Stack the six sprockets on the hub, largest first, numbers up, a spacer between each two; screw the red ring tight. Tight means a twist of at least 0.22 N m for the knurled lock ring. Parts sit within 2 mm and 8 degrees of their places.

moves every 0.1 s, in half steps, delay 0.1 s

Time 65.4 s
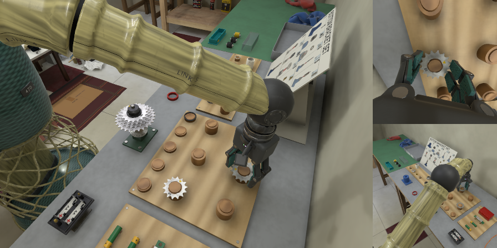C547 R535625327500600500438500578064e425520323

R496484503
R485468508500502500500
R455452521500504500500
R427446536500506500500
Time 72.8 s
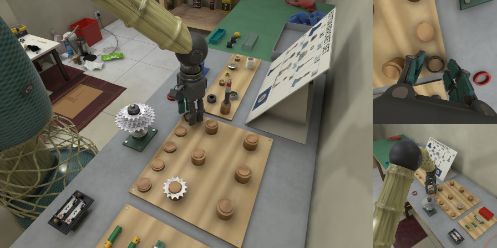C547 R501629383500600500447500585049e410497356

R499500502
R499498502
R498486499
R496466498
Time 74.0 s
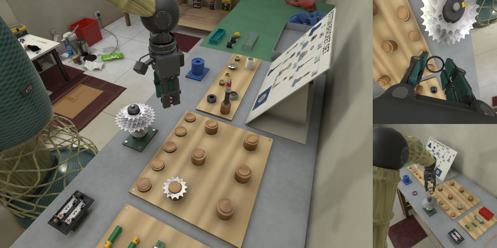C547 R481602374501600501458500591041e384477350

R426470464499508502500
R443482470499506502500
R459492479
R469500486501504503500
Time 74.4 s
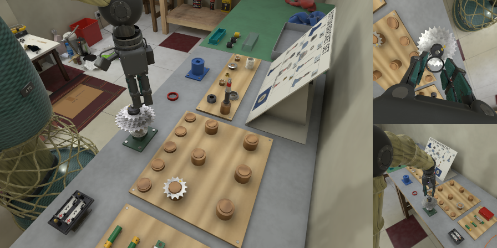C547 R465595366501600500464500593041e368469346

R481508492
R491512495
R498512499
R500508500
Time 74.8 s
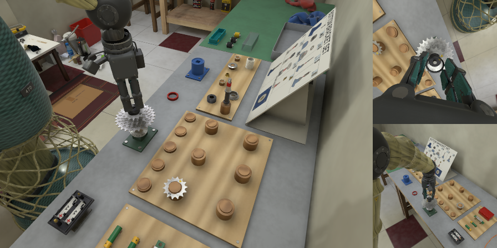C547 R460597364500600501466499594041e366468344

hold
hold
R499500502
hold
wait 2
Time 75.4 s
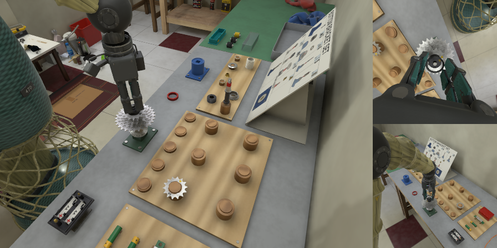C547 R460598364500600501466499594041e366468345

R500502500
R498504499
R498512499
R498520499
R500520500
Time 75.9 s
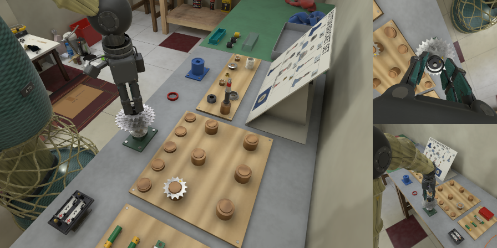C547 R460600364500600501466499594041e367469345

R499516502
R499514502
R500512500498500499500
R500508500
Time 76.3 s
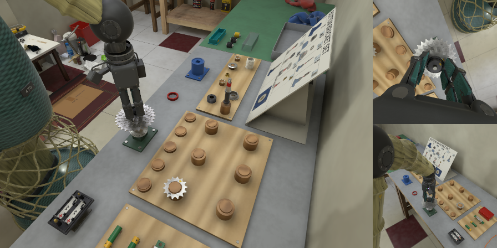C547 R460603364500600500466500594041e369469345

hold
hold
R500500500500500500515
R500500500500500500513
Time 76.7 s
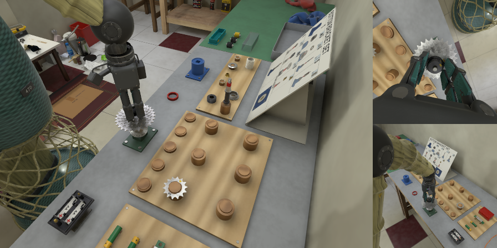C547 R460604364500600500466500594041e369469346

hold
hold
R500496500
R499482502
